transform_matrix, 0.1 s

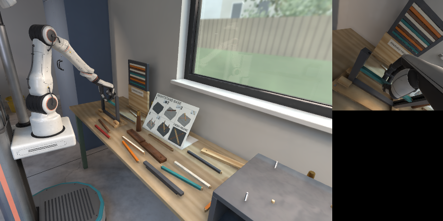R 506 337 935, 8 -1 -100, 99 15 7, 8, tips 20 53 176, 34 82 178, 9 82 178, -14 61 79, -31 59 72. Base. Camera 108 -1155 1461, 51 77 -38, 84 -54 5
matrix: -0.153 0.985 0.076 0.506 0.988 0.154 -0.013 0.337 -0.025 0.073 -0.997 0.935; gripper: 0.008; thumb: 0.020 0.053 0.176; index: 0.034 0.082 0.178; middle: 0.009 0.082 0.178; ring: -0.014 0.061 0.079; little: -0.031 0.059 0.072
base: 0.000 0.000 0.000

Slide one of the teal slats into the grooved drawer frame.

matrix: -0.154 0.985 0.078 0.507 0.988 0.155 -0.012 0.337 -0.024 0.076 -0.997 0.925; gripper: 0.000; thumb: 0.021 0.074 0.168; index: 0.031 0.070 0.174; middle: 0.008 0.069 0.172; little: -0.030 0.059 0.073
